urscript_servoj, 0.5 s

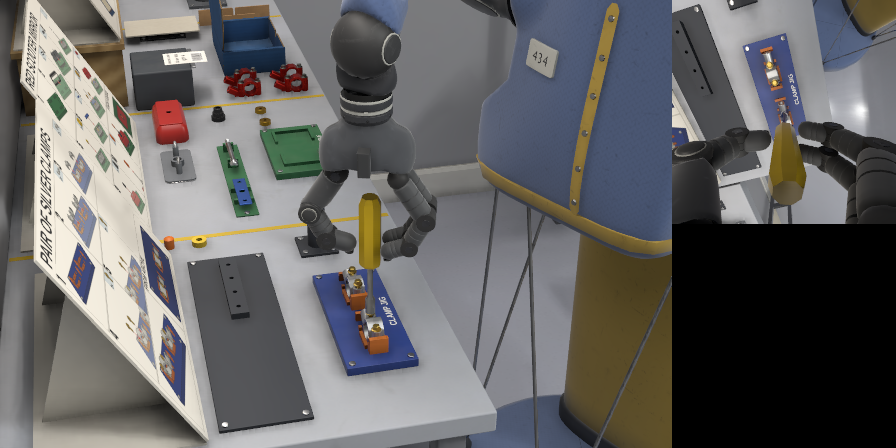R joints 127 13 -111 119 -62 26 59, 581 80 135, -1 1 -100, -73 68 1, 30, tips 0 -27 159, 15 25 160, -15 25 160. Torso joints 515. Base. Camera 1287 977 813, -52 -70 -49, -80 60 -2
servoj([2.2212, 0.2294, -1.9326, 2.0714, -1.0771, 0.4605, 1.0260])
rq_move(205)
set_thumb([0.000, -0.027, 0.159])
set_index([0.015, 0.025, 0.160])
set_middle([-0.015, 0.025, 0.160])
set_torso([0.515])
set_base([0.000, 0.000, 0.0000])

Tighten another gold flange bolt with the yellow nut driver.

servoj([2.2836, 0.2019, -2.0041, 2.0751, -0.9890, 0.4813, 0.0679])
set_thumb([0.000, -0.026, 0.158])
set_base([0.000, 0.000, 0.0005])
